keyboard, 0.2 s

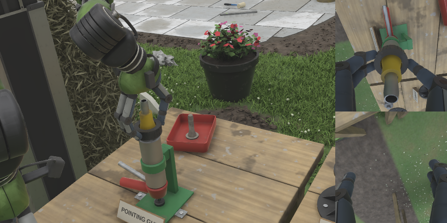R -243 415 373, 5 100 -7, 61 -8 -79, 126, tips 0 -75 146, 12 74 147, -12 74 147. L -89 414 695, -1 100 0, 79 1 62, 50, tips 0 35 145, 12 -32 146, -12 -32 146. Camera 640, -5 48 87, 99 11 0

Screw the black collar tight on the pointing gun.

L> e24 x15 thumb 0 2 1 index 0 -1 0 middle 0 -1 0
